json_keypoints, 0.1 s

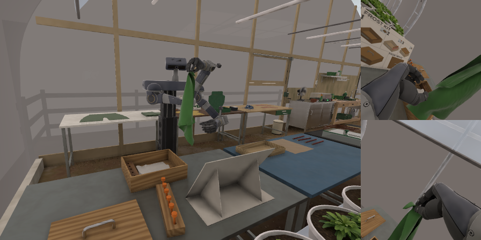R 499 -109 638, 29 -71 -64, 25 -59 77, 0, tips 17 38 125, 21 51 126, 3 50 125, -13 47 122, -28 49 109. L 527 -20 289, -27 -96 -9, -96 27 0, 32, tips 15 -23 125, 21 -70 125, 4 -70 125, -13 -71 122, -27 -73 109. Base. Camera 1492 -693 589, -86 45 -23, 45 89 3
{"right": {"points": [464.8, -23.2, 714.5, 496.8, -103.0, 630.1, 501.8, -114.8, 645.5], "thumb": [17.0, 38.0, 124.9], "index": [21.0, 50.9, 125.8], "middle": [2.7, 50.4, 125.0], "ring": [-13.0, 46.9, 121.8], "little": [-27.6, 48.5, 109.4]}, "left": {"points": [559.0, 95.4, 299.6, 502.3, -12.9, 288.9, 552.0, -26.7, 289.0], "thumb": [15.0, -23.5, 124.5], "index": [21.2, -69.7, 125.1], "middle": [4.4, -70.3, 125.4], "ring": [-12.7, -70.9, 121.9], "little": [-27.4, -72.9, 109.3]}, "base": [0.0, 0.0, 0.000]}

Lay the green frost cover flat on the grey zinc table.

{"right": {"points": [465.1, -23.2, 714.6, 497.0, -103.0, 630.3, 502.0, -114.8, 645.6], "thumb": [19.6, 72.8, 107.3], "index": [19.3, 30.9, 116.5], "middle": [4.8, 42.4, 120.9], "ring": [-13.0, 46.8, 121.7], "little": [-27.7, 49.3, 109.4]}, "left": {"points": [568.9, 75.8, 296.7, 512.0, -31.6, 286.2, 554.1, -44.8, 286.2], "thumb": [16.0, -31.5, 122.5], "index": [21.2, -66.7, 124.1], "middle": [4.4, -67.3, 124.4], "ring": [-12.7, -69.9, 121.9], "little": [-27.4, -71.9, 109.3]}}
